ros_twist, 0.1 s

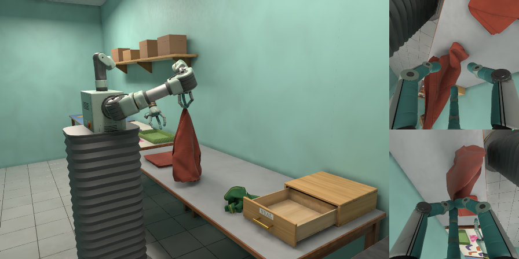R 500 -99 484, 19 10 -98, -67 74 -5, 0, tips 0 -7 142, 8 3 142, -6 2 142. L 454 206 317, 8 -48 -87, 52 77 -38, 60, tips 0 38 146, 33 -19 147, -33 -19 147. Base. Camera -366 -1632 691, 51 84 -20, 85 -52 -3

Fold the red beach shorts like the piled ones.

right_twist: {linear: {x: 0.015, y: -0.006, z: 0.082}, angular: {x: 0.08, y: -0.08, z: 0.05}}
right_gripper: {position: 0.026}
right_thumb: {thumb_x: 0.000, thumb_y: 0.000, thumb_z: 0.000}
right_index: {index_x: 0.000, index_y: 0.000, index_z: 0.000}
right_middle: {middle_x: 0.000, middle_y: 0.000, middle_z: 0.000}
left_twist: {linear: {x: -0.002, y: 0.020, z: -0.012}, angular: {x: -0.20, y: -0.06, z: 0.00}}
left_gripper: {position: 0.060}
left_thumb: {thumb_x: 0.000, thumb_y: 0.000, thumb_z: 0.000}
left_index: {index_x: 0.000, index_y: 0.000, index_z: 0.000}
left_middle: {middle_x: 0.000, middle_y: 0.000, middle_z: 0.000}
cmd_vel: {linear: {x: 0.000, y: 0.000}, angular: {z: 0.00}}
